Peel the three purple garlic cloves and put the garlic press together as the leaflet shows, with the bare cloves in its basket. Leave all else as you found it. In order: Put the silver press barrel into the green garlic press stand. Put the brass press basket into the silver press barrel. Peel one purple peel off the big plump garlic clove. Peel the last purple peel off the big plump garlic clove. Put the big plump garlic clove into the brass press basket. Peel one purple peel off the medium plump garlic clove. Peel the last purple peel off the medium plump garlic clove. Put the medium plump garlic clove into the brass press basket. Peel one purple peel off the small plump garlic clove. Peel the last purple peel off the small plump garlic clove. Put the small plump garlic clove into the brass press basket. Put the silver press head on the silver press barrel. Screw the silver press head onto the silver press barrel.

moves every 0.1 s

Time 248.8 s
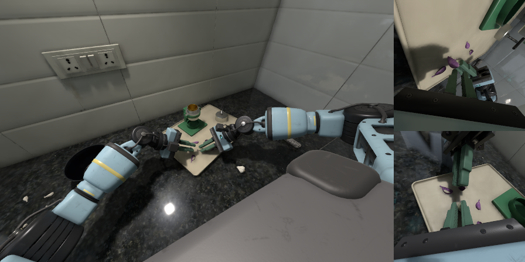C544 R507622345422562494464463586010e613557317 L498615341583551521533424556012e426587258 E473545

hold
hold
hold
hold
hold
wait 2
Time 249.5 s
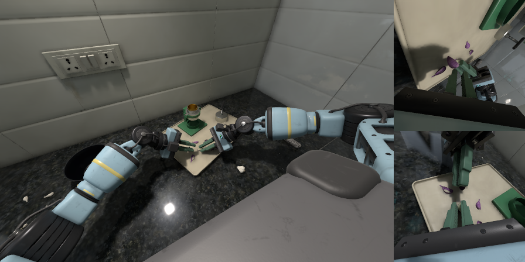C544 R507622345422562494464463586010e613557317 L498614341583551521533424556012e426587258 E473545

hold
hold
R501504500
hold
hold
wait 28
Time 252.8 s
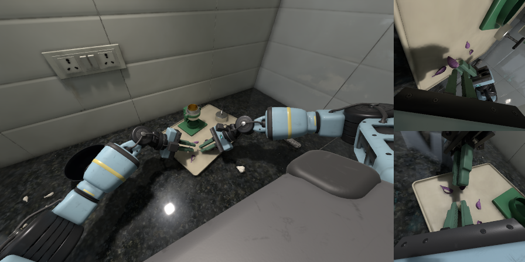C544 R508622345422562494464464586010e613557317 L498614341583551521533424556012e426587258 E473545

hold
hold
hold
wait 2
R500505500
R501506500
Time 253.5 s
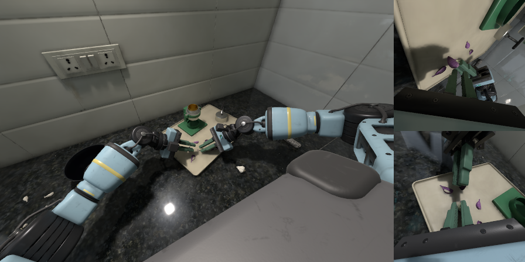C544 R508622345422562494464464586010e613557317 L498614341583551521533424556012e426587258 E473545

R501507499
R501508499
Re498499502
hold
hold
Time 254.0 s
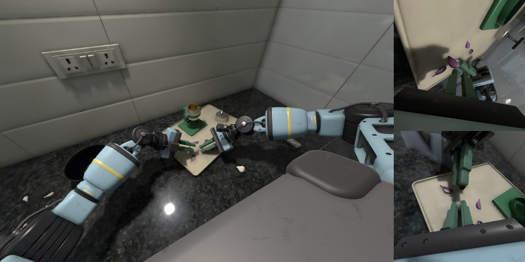C544 R508622345421561494464463586010e613557317 L498614341583551521533424556012e426587258 E473545

hold
R501508499499500498495
hold
hold
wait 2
R501504500500499499509
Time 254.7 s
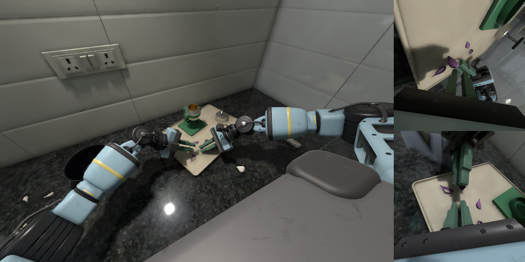C544 R508622345421562493464464586009e613557317 L498614341583551521533424556012e426587258 E473545

R500501500
R500500500
R500500500500500499510 L499499500
L495497499
R501502498500500499500 L491495498
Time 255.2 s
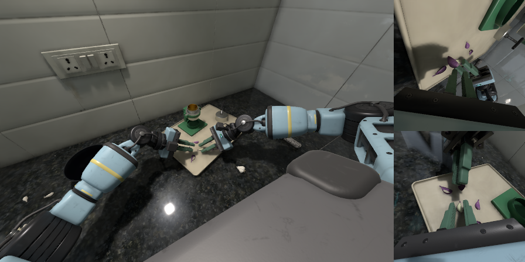C544 R508621345422562493464464586019e613556317 L496613341583551521533424556012e425587257 E473545

R500499498499500496500 L488495496
R500496498498501492500 L487496494
R499495500497501488500 L486497493
R500498501496502484500 L488498493
R500501501496502483500 L493499496
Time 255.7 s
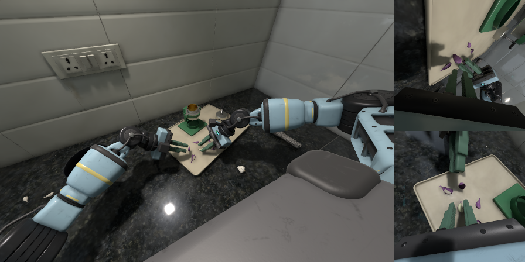C544 R508620345436576492460476588020e609551320 L490612338583551521533424556012e419587254 E473545

R501502501497502482500
R501502501497502482500
R501501501496503482500e474485514
R501501501496503482500
R501501501496502483500
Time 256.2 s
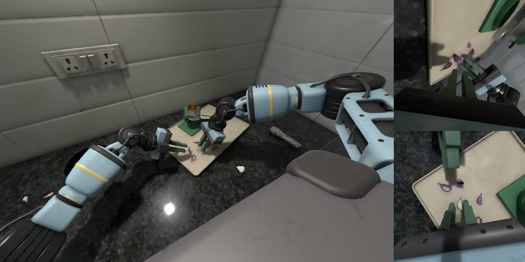C544 R508620346461591489459494591020e597543327 L489611338583551521533424556012e419587254 E473545

R501502500496502483500 L500501499
R501501501497502483500
R501500501497502486500
R500500500498501490500
R500500500499500495500
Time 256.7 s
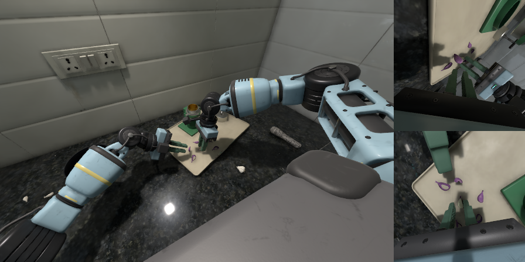C544 R508620346487598484463510592020e584540331 L489612337583551521533424556012e419587254 E473545

R500500500500500498500
hold
hold
R499502500501499497500
R499504500501498494500
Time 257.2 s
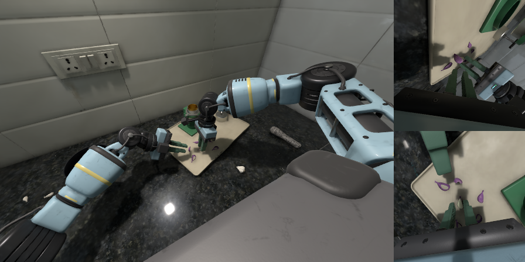C544 R508621346491598485462511592020e582539332 L489612337583551521533424556012e418587254 E473545

R498505499501498493500
R499504499501499494500
R499502500501499496500
hold
R500500500
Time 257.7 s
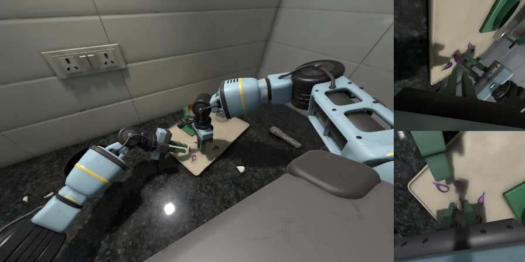C544 R508622346499599486461512591020e577539333 L489612337583551521533424556012e419587254 E473545

hold
R500500500500500500497
R500501500
R500501499500500500497
R500501499
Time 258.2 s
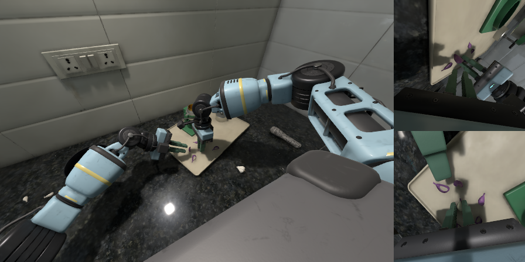C544 R508622345499599486462512591014e577539333 L489612337583551521533424556012e419587254 E473545

R500501500500500500497
hold
R500500500500500500497
hold
R501502500
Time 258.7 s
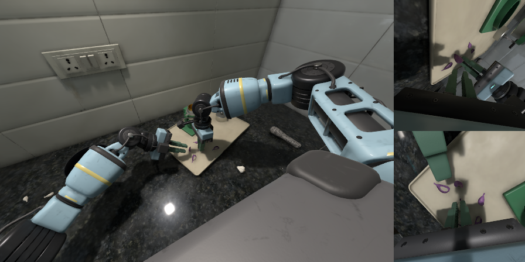C544 R508622346499599486462512592007e577539333 L489612338583551521533424556012e419587254 E473545

hold
hold
hold
R500503500500500500510
hold
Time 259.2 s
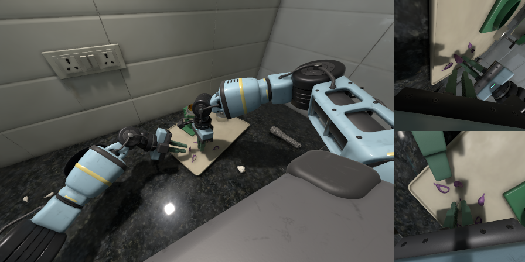C544 R508622345499599486462512592017e577539333 L489612337583551521533424556012e419587254 E473545

hold
hold
hold
R501500500498500498500
R501501500494500495497
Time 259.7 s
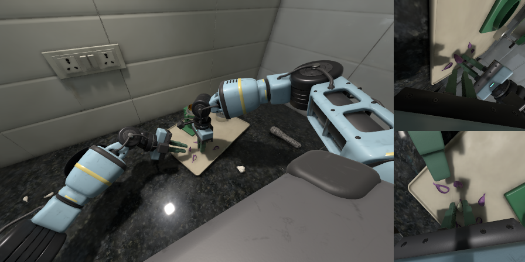C544 R508623346501599484462515591017e576539333 L489612338583551521533424556012e418587254 E473545

R500501500494499494500
hold
hold
hold
R500500501500500500497
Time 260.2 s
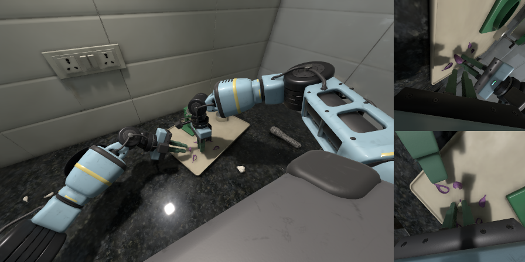C544 R508623345505598480462520590011e572540333 L489612338583551521533424556012e418587254 E473545

hold
R500501500500500500497
hold
hold
hold
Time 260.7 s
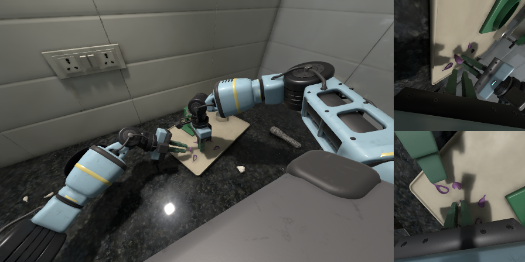C544 R508623346505598480462520590009e572540333 L489612338583551521533424556012e419587254 E473545

hold
hold
hold
hold
R500500500500500500495
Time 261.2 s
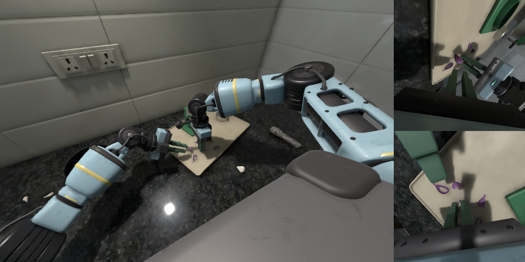C544 R508623346505598480462521590009e572540333 L489612337583551521533424556012e419587254 E473545

R500500500500500500495
R500500500500500500495
hold
hold
hold
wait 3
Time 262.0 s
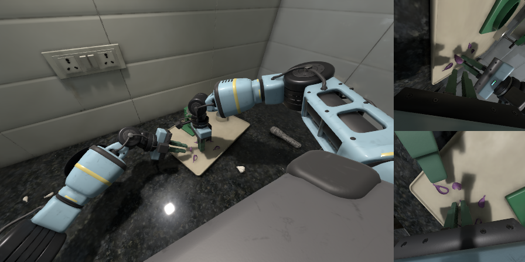C544 R508623345505598480462521590009e572540333 L489612337583551521533424556012e419587254 E473545

hold
hold
hold
hold
hold
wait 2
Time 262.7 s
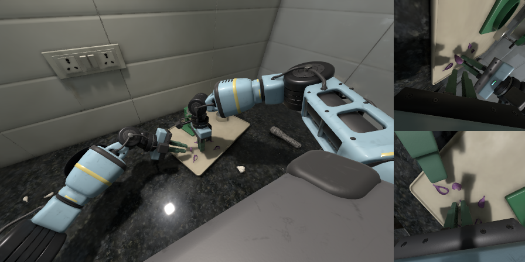C544 R508623345505598480462521590009e572540333 L489612337583551521533424556012e419587254 E473545

hold
hold
hold
R500500500500500500511
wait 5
R500500500500500501500
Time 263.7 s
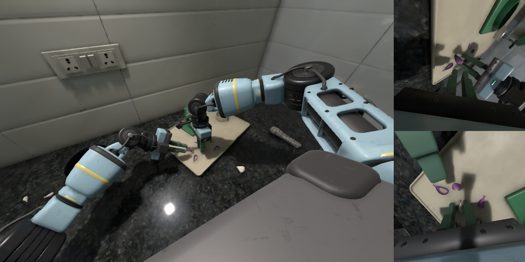C544 R508623345505598480462521590020e572540333 L489612337583551521533424556012e419587254 E473545

R500496500499501504500
R500492500498501508500
R501493500497501512500
R501497500497502515500e529504494
R502499500497502517500
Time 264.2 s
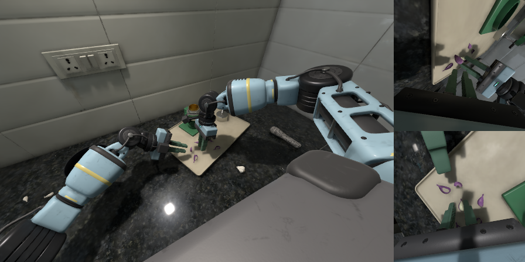C544 R508620346485596476460516590020e582541332 L489612338583551521533424556012e419587254 E473545

R501499500496502518500
R501500501496502518500
R501500501497501518500
R502499500497502518500
R502498500497502517500
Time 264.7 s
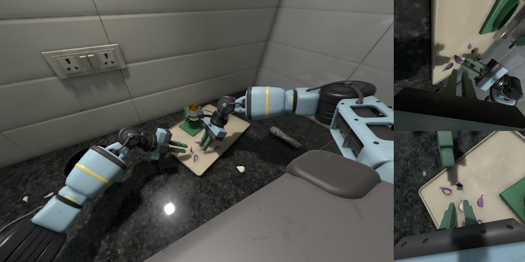C544 R509620346454584471459509591020e597548327 L489612338583551521533424556012e419587254 E473545

R502498501496502517500
R502499501496502518503
R503499501497502518500
R503498501497502517500
R502498501497501514500
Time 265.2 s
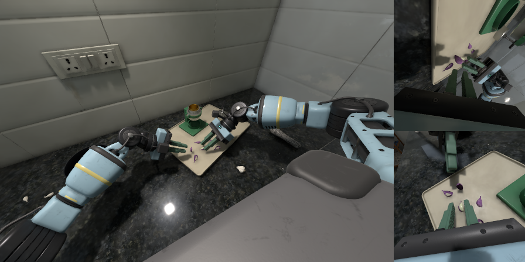C544 R510619346429563469461501592023e606556321 L489612338583551521533424556012e418587254 E473545

R501499501498501510500
R500499500499501506500
hold
hold
hold
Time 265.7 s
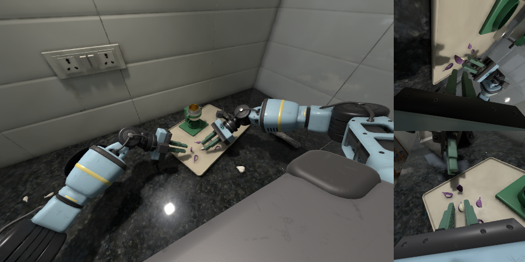C544 R511619347424557468461500592023e608559320 L489612338583551521533424556012e419587254 E473545

L500500501511507503500
L500500501524514506500
L500500500535521508500
L500500499541525510500
L500500500544527511500
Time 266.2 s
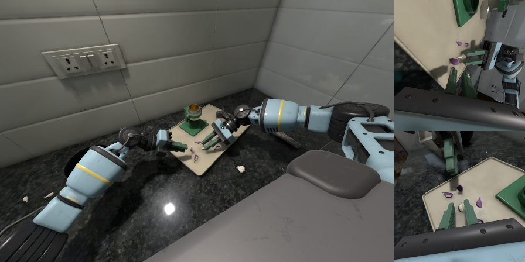C544 R511619347424557468461500592023e608559320 L489612338583552521554416494012e419588253 E473545

L500500500545527511500
L500501500545527510500
L500500500545527510500
L500500500545528511500
R501501501500500500503 L500500500543526511500
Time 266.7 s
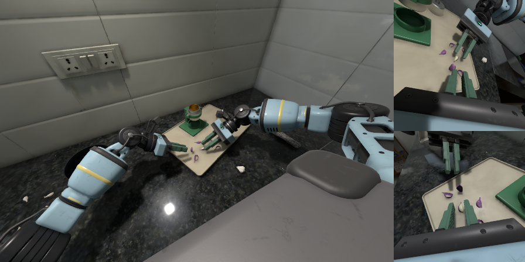C544 R511619347424557468461500592023e608559320 L489612338583551521541468414012e420589253 E473545

R502506501 L500500501536522509500
R503510501e498501501 L500501501526516507505
R503510501 L503503503513508507500
R501507501 L507506505503503508511
R500506500 L510509508498500510500
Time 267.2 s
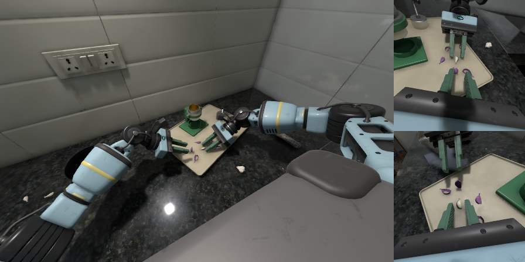C544 R511622347424557468461500592026e607560320 L491614339579558520523501403026e422587255 E473545

R501507500 L510512509496500512504
R500509500 L509510508496500511500
R500509499 L506507506498499508500
L503504503499499504500
L500501502
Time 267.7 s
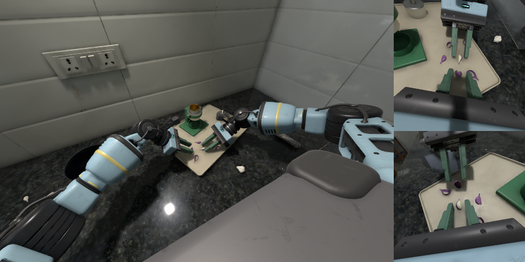C544 R511623348423556468461500592026e607560320 L495618343570569517524500403030e428582262 E473545

hold
hold
hold
hold
hold
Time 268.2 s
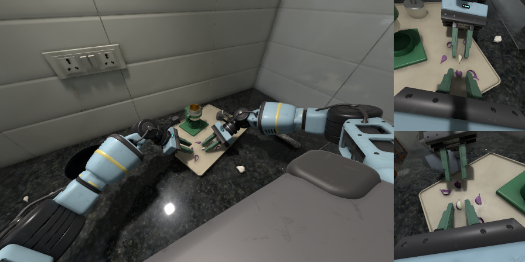C544 R511623348423556468461500592026e607560320 L495617343570569518524500403030e428582262 E473545

L500500502
hold
hold
hold
hold
